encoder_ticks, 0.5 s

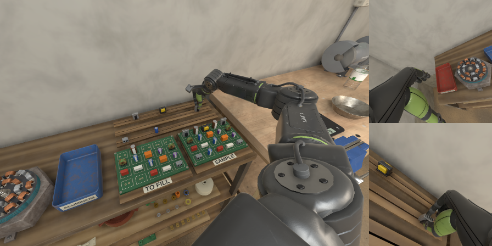R joints 62 71 -69 72 66 -47 27, 545 -554 34, 0 -1 -100, 94 -33 0, 2, tips 15 33 124, 16 57 126, 6 43 74, -10 40 66, -21 39 60. L joints -10 119 26 104 105 -63 28, 462 370 330, 0 0 -100, -100 0 0, 96, tips 15 12 123, 21 -106 124, 4 -106 125, -13 -107 122, -28 -104 102. Torso joints 434. Base. Head -42 43. Camera 84 -56 546, 54 -48 -69, -66 -75 0
2748,2851,1258,2866,2805,1514,2358,2,15,33,124,16,57,126,6,43,74,-10,40,66,-21,39,60,1935,3398,2346,3234,3237,1335,2370,96,15,12,123,21,-106,124,4,-106,125,-13,-107,122,-28,-104,102,434,0,0,2048,1576,2541

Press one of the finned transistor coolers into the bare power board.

2761,2863,1267,2893,2800,1486,2368,0,17,49,120,19,40,120,6,43,71,-10,40,63,-20,39,57,1935,3398,2346,3234,3237,1335,2370,96,15,12,123,21,-106,124,4,-106,125,-13,-107,122,-28,-104,102,434,0,0,2048,1576,2540
